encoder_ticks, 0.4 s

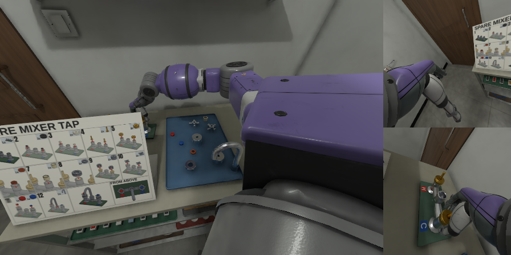R joints 102 68 -86 91 66 -49 31, 580 -367 88, 0 -1 -100, 100 2 0, 45, tips 15 16 124, 24 77 125, 6 77 125, -10 40 65. L joints 101 79 -39 131 84 -96 47, 401 291 319, 0 0 -100, -100 0 0, 96, tips 15 12 123, 21 -106 124, 4 -106 125, -13 -107 122. Torso joints 443. Base. Head -59 43. Camera 124 -72 482, 37 -64 -68, -86 -51 0
3204,2817,1069,3086,2800,1489,2397,45,15,16,124,24,77,125,6,77,125,-10,40,65,3196,2951,1608,3533,3009,957,2583,96,15,12,123,21,-106,124,4,-106,125,-13,-107,122,443,0,0,2048,1371,2532

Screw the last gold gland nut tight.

3165,2767,1151,2869,3253,1438,1611,46,15,17,124,24,77,125,6,77,125,-10,40,66,3196,2951,1607,3533,3008,957,2583,96,15,12,123,21,-106,124,4,-106,125,-13,-107,122,443,0,0,2048,1372,2532
